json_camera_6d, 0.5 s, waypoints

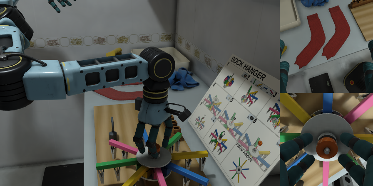R 36 136 703, 0 91 41, -54 34 -77, 36, tips 18 -26 131, 19 26 131, -19 26 131, -19 -26 131. L -328 -398 1214, 68 68 27, -14 49 -86, 112, tips 19 66 131, 19 -66 131, -19 -66 131, -19 66 131. Base. Camera 1339, 0 -91 -41
{"right": {"position": [0.036, 0.136, 0.703], "rotation": [0.842, 0.221, -0.493, -0.540, 0.340, -0.770], "gripper": 0.036, "thumb": [0.018, -0.026, 0.131], "index": [0.019, 0.026, 0.131], "middle": [-0.019, 0.026, 0.131], "ring": [-0.019, -0.026, 0.131]}, "left": {"position": [-0.328, -0.398, 1.214], "rotation": [0.717, -0.547, -0.432, -0.144, 0.490, -0.860], "gripper": 0.112, "thumb": [0.019, 0.066, 0.131], "index": [0.019, -0.066, 0.131], "middle": [-0.019, -0.066, 0.131], "ring": [-0.019, 0.066, 0.131]}, "base": [0.000, 0.000, 0.000]}

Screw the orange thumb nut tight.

{"right": {"position": [0.036, 0.136, 0.704], "rotation": [0.758, -0.265, 0.596, 0.652, 0.308, -0.692], "gripper": 0.037, "thumb": [0.018, -0.026, 0.132], "index": [0.019, 0.026, 0.131], "middle": [-0.019, 0.026, 0.131], "ring": [-0.019, -0.026, 0.131]}, "left": {"position": [-0.329, -0.398, 1.214], "rotation": [0.716, -0.548, -0.433, -0.144, 0.490, -0.860], "gripper": 0.112, "thumb": [0.019, 0.066, 0.131], "index": [0.019, -0.066, 0.131], "middle": [-0.019, -0.066, 0.131], "ring": [-0.019, 0.066, 0.131]}, "base": [0.000, 0.000, 0.000]}
